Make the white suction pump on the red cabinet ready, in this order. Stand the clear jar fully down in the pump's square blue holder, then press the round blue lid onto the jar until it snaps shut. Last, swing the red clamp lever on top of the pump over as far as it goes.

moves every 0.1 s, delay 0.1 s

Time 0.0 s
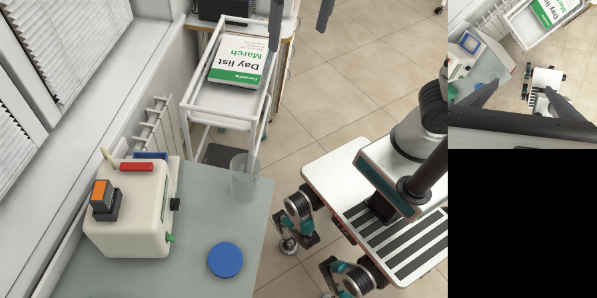C554 R540624419500600500586500551128e624576407

hold
R499506496500497501500
R498515489500493504500
R496526481500487506500
R495534474500482509500
R494540471500479510500
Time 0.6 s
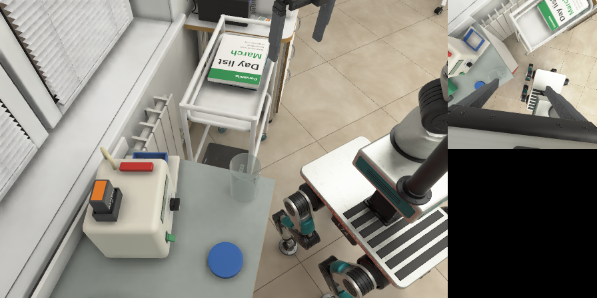C554 R538632414494600500579505561128e629575405

R494542469500478511500
R493542469501478511500
R493542468502478511500
R493542469503478511500
R494542468503479511500
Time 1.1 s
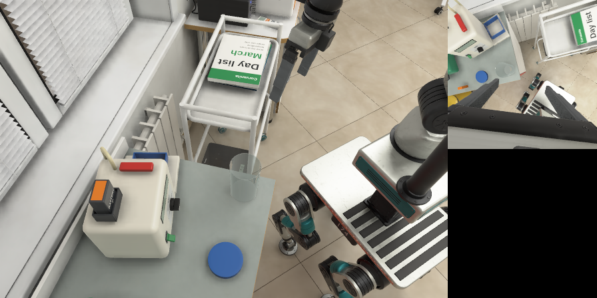C554 R536650401479598497553514583128e638575402

R494542469504479511500
R493542470504479511500
R491541471505479512500
R489541474505479512500
R486542477506480512500
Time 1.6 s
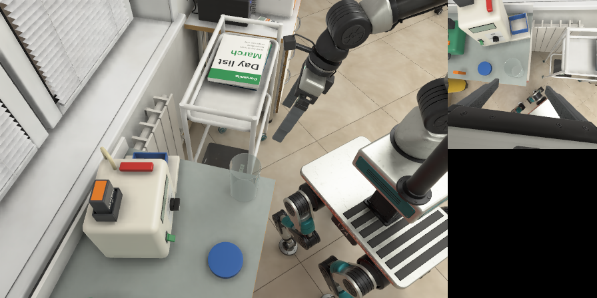C554 R532668388464593494522515596128e641574401

R483542480507480512500
R479542485508480512500
R476542487508481512500
R477538491508483511500
R480531494506486509500
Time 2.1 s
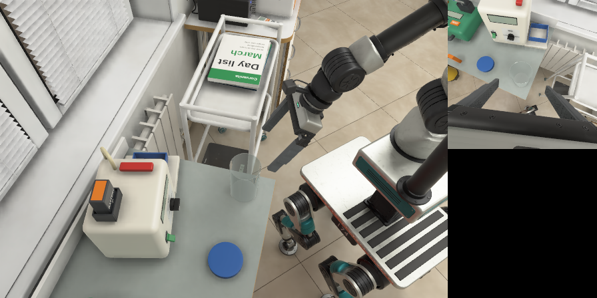C554 R523686381451587492492504600128e630575402

R487520497504491506500
hold
R497503500
hold
R499500500500500500500
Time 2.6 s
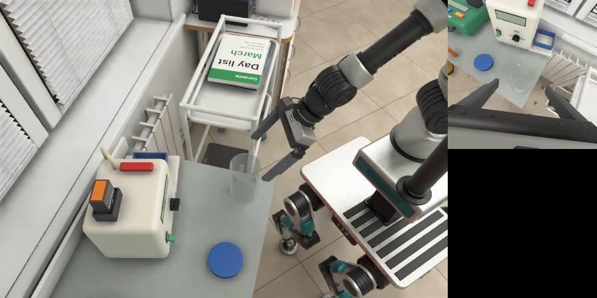C554 R520691380447584491484500599128e624576402

R500500500
hold
R496508499
R488519498
R480531496
R476539495500500500488
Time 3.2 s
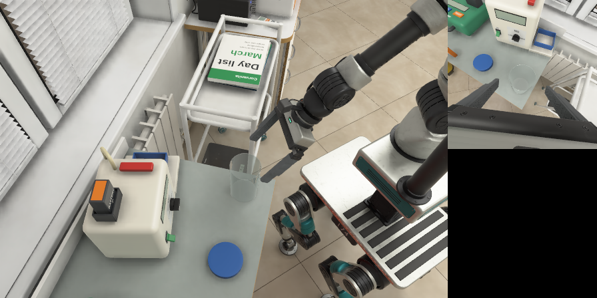C554 R518695380447584491484500599128e618577402

R477537495
R482530497
R488519499
hold
hold
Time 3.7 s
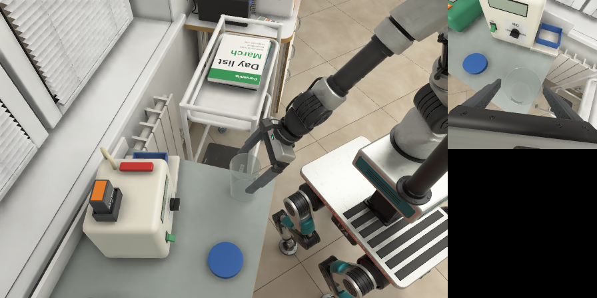C554 R510708378447585491484500599116e604582397

R499500500500500500460
R500500500500500500460
R500500500500500500460
R500500500500500500490
R500500500500500500490
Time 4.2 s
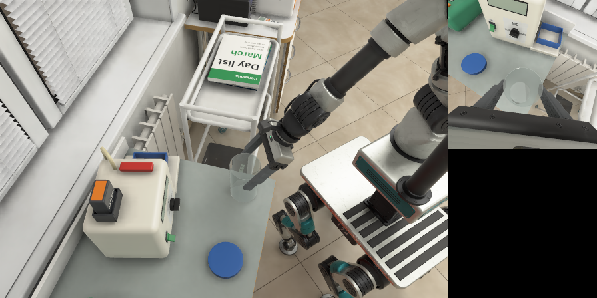C554 R509708378447584491484500599089e604582397

R500500500500500500490
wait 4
R497486501500499500500
R492472503500497500500
R476464511500495500500
R462468518500494500500
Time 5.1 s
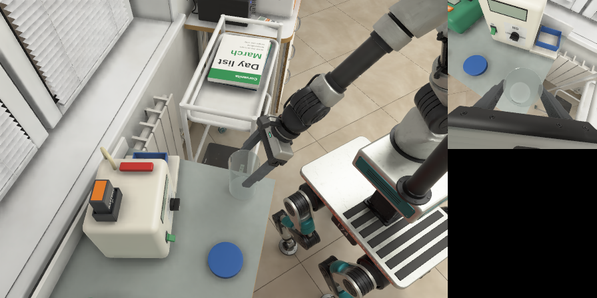C554 R507701380447584490481500598089e607581403

R447476525500494500500
R441482528499494501500
R438486529499494501500
R437488529500494501500
R435489525500494501500
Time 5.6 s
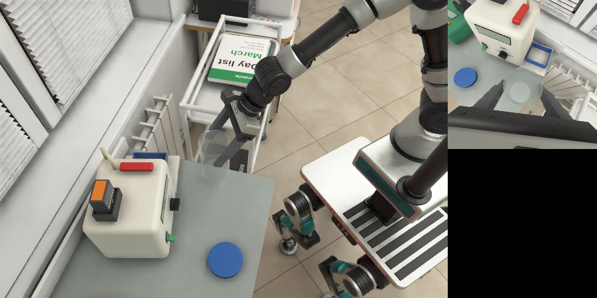C554 R483693391449585485472500596089e593589419

R433491521500494501500
R431494515500494501500
R430496508500494501500
R431497500500495501500
R433499495500495501500
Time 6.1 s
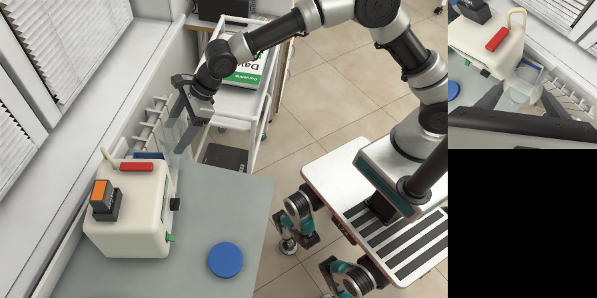C554 R453690396451585480463501593089e573609425

R442501493500496502500
R454502492500497502500
R471501494500498502500
R485500497
hold
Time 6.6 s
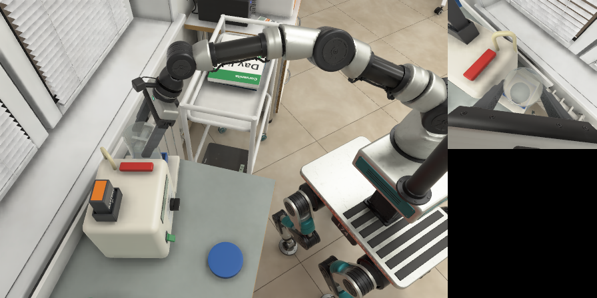C554 R436691393451585478459500591089e558631416

hold
hold
R500511500
R500522500
R499530500
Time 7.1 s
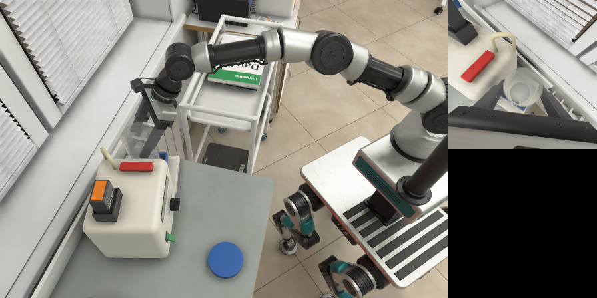C554 R435694393451584478459500591089e558632417

R499529500
R500522499
R500515499
R500507500
hold
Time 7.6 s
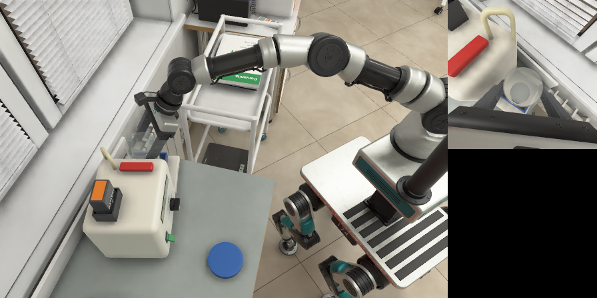C554 R435703393451584478459500591089e557634418

hold
R500502500500500500510
R500502500500500500508
hold
hold
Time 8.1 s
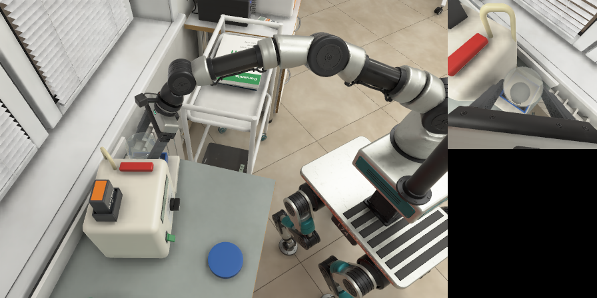C554 R435704393451584478459500591097e557634418

R501497500
R507487503
R515474506
R523461510
R530456511
R540464506500500499500
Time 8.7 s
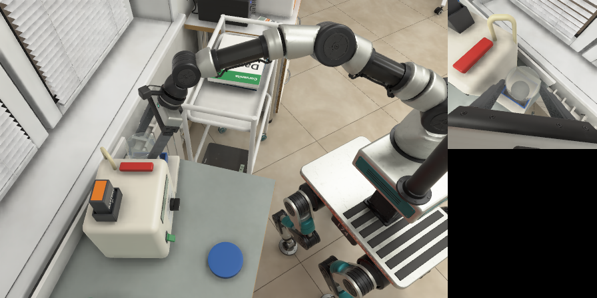C554 R440695395450584478459500591097e564622422

R551477499
R559495489
R562507481
R560515470
R555518462
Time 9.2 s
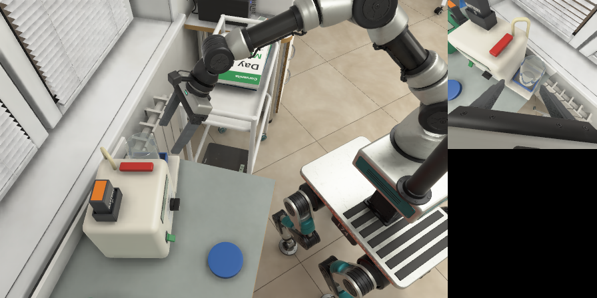C554 R462688393450584478459500591097e581600425

R548518453
R542518448500500499504
R537517443
R536517442500500499504
R535516442
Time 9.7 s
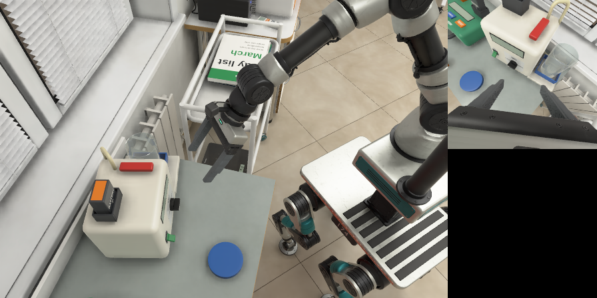C554 R482696372451584478459500591105e589591412

R536516442500499500505
R536516442
R536516442500500500504
R535517442
R533518442500500499504
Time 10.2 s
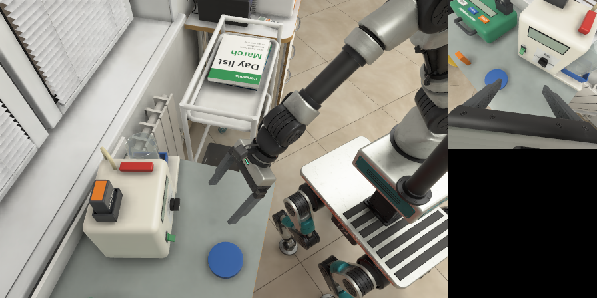C554 R497703347451584478459500591114e594588393

R523527446
R511536453500500500506
R498538466
R491532479
R491519491
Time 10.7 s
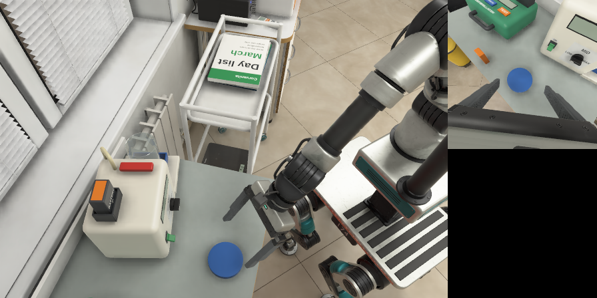C554 R504716327451584478459500591124e592595374

hold
hold
hold
R495511498
R489521496
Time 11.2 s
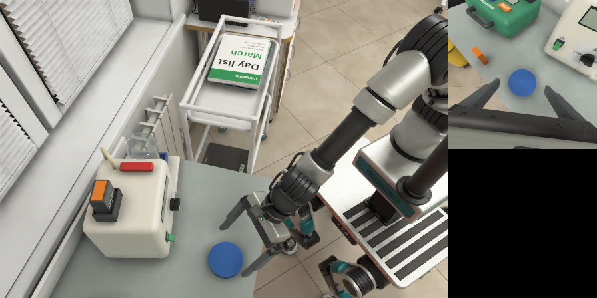C554 R502719326451584478459500591124e590597372

R484529494
R483529493500500500494
R486523494
R490516496
R495508498
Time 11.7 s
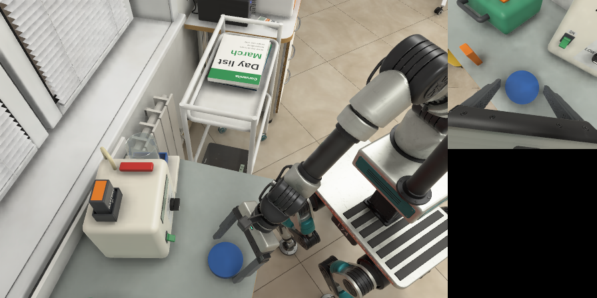C554 R496730323451584478459500591118e582606368

hold
hold
hold
R500500500500500500460
R500500500500500500460
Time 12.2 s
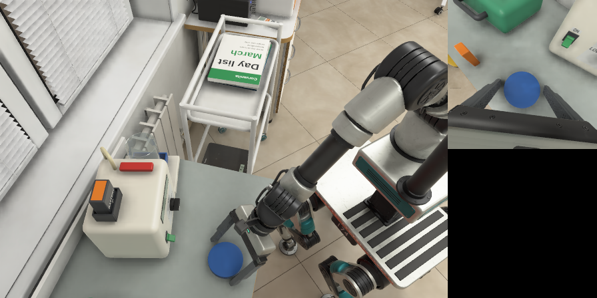C554 R495731323451584478459500591112e582606367

R500500500500500500460
R500500500500500500460
R500500500500500500490
R500500500500500500490
R500500500500500500490
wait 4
R500486501
R499472503500500501500
R497456512499500502500
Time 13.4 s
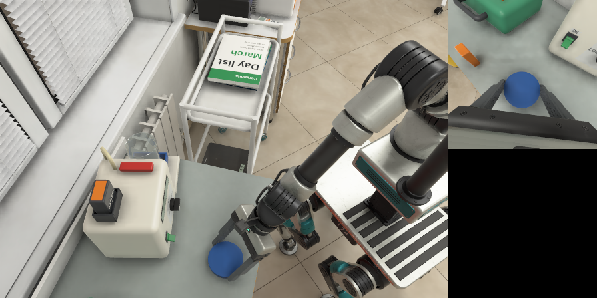C554 R495728323451584478459500591095e583604369

R494450523
R490454539499500502500
R488461550499500502500
R487469557499499502500
R487473559499499502500
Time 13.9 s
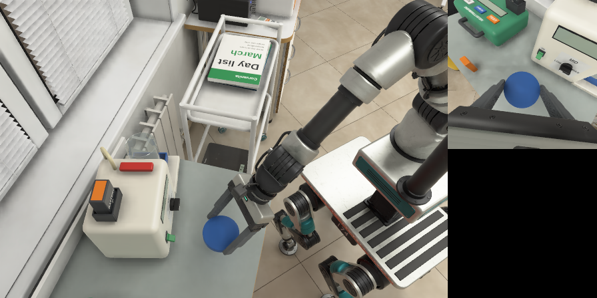C554 R491710339448582477459500591095e587594387

R487474560499500502500
R487475560499500502500
R486474560499500502500
R486475561499500502500
R484475560499500502500
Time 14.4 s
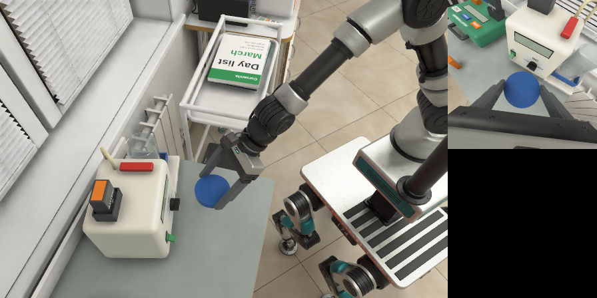C554 R485699365445580475459500591095e590591411

R482475560499500502500
R476476558499500502500
R469477554498500503500
R459481546498500503500
R450484538498500503500
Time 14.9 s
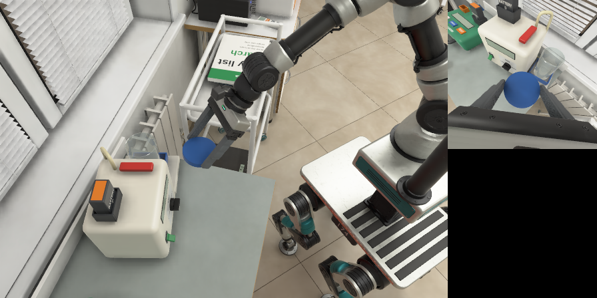C554 R474688388443578474458500591095e590595430

R441489527499500503500
R437493517499501503500
R435497506499501503500
R436500499499501503500
R446501496500501503500
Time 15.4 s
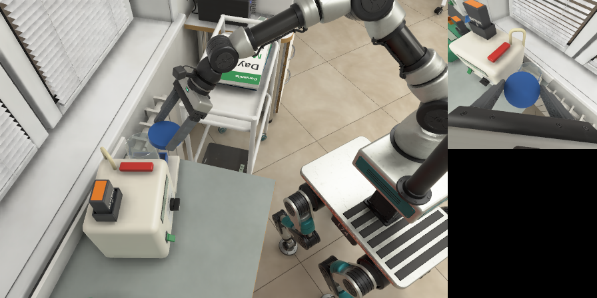C554 R448685395441576472459501591095e574612433

R459502495500500503500
R476500496
R488500498
hold
hold
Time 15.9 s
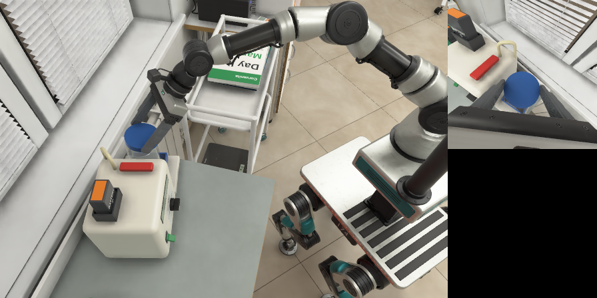C554 R437686394439574472458500591095e566620429

hold
R501507500
R501513500
R500516500
R499512500
R497507499
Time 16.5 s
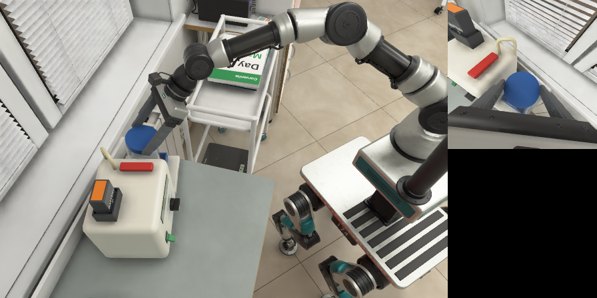C554 R437690394439574472459500591095e566622429

R495503497
R493501497500500499500
R493501497501501498500
R494502497502500495500
R496504498504500492500
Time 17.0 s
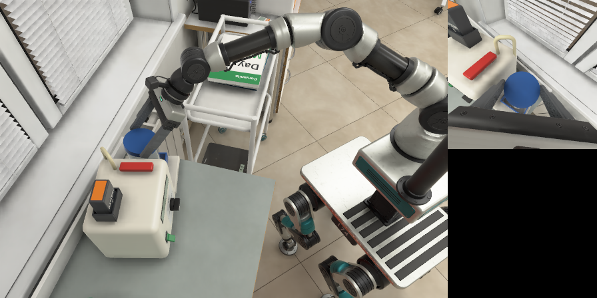C554 R435691393440575472459500591095e563625426

R498504500505500491500
R500506500505501490500
R502506500504501493500
R502506500502500495500
R502506501
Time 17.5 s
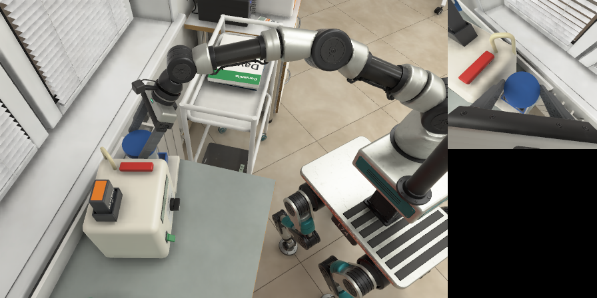C554 R434693393450583478459500591095e558633418

R502505501
hold
hold
R500502500
hold
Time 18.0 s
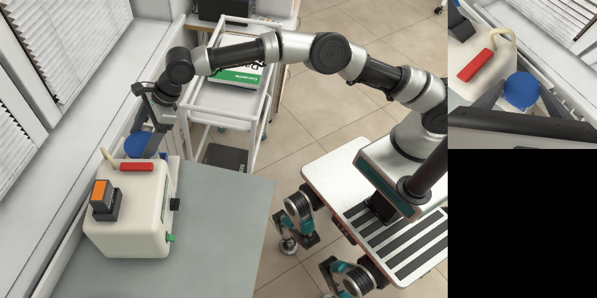C554 R435694393451584477459500591095e557633418

hold
R500502500500500499510
R500502500500500499508
R500499500
R500492500
R500485500
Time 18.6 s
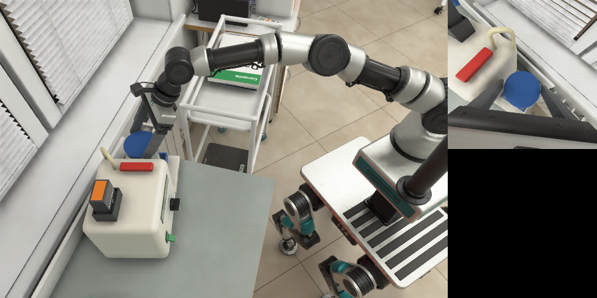C554 R435694393451584477459501591103e557634417

R498481499
R497483498
R498489498
hold
R500498500
